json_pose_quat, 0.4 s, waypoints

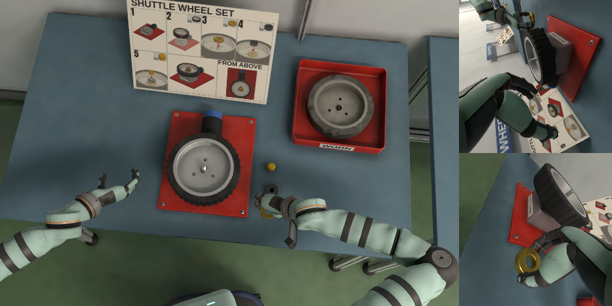R 407 -184 55, 1 0 -100, 64 77 1, 39, tips 12 12 105, 20 63 105, 5 63 105. L 493 199 182, 82 1 -58, -1 100 0, 63, tips 13 -1 104, 17 -78 105, 4 -77 105. Base. Camera 142 -63 1324, 33 -2 -95, -7 -100 0
{"right": {"position": [0.407, -0.184, 0.055], "rotation": [0.006, 0.341, 0.940, 0.003], "gripper": 0.039, "thumb": [0.012, 0.012, 0.105], "index": [0.020, 0.063, 0.105], "middle": [0.005, 0.063, 0.105]}, "left": {"position": [0.493, 0.199, 0.182], "rotation": [0.461, -0.006, 0.888, 0.001], "gripper": 0.063, "thumb": [0.013, -0.001, 0.104], "index": [0.017, -0.078, 0.105], "middle": [0.004, -0.077, 0.105]}, "base": [0.000, 0.000, 0.000]}

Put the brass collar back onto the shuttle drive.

{"right": {"position": [0.414, -0.173, 0.149], "rotation": [0.005, 0.337, 0.942, 0.003], "gripper": 0.024, "thumb": [0.014, 0.031, 0.101], "index": [0.019, 0.053, 0.103], "middle": [0.005, 0.055, 0.103]}, "left": {"position": [0.492, 0.199, 0.182], "rotation": [0.455, -0.006, 0.890, 0.001], "gripper": 0.064}, "base": [0.000, -0.001, 0.000]}
